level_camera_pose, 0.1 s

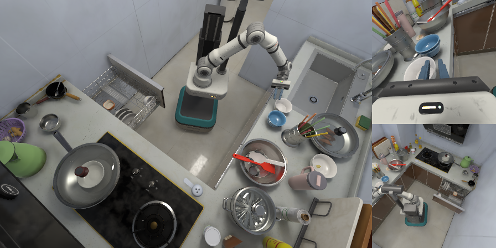R 665 971 633, -25 36 -90, -88 31 37, 20. Base. Camera 1857, 3 92 40, 100 -3 0
R666743408475536410412531537020 B500500500

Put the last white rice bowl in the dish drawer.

R665746403
